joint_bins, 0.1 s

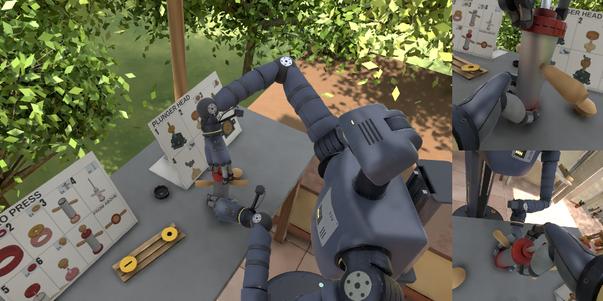R joints 125 58 -125 107 -37 72 99, 416 -218 997, 0 -1 -100, -41 91 -1, 60, tips 12 8 124, 24 83 125, 6 83 125, -10 43 56, -22 42 51. L joints 42 5 -87 106 -16 -65 120, 411 -224 839, 17 -75 -64, -98 -5 -21, 65, tips 18 -14 124, 21 -98 125, 2 -89 130, -10 -40 65, -22 -39 59. Torso joints 636. Base. Camera 384 550 1858, 2 -71 -70, -100 -6 3

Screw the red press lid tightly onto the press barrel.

128 128 128 128 128 128 128 174 128 127 128 128 129 128 128 129 128 128 128 128 128 128 128 128 128 128 128 128 128 128 132 128 128 128 128 128 128 128 128 128 128 128 128 128 128 128 128 128 128 128
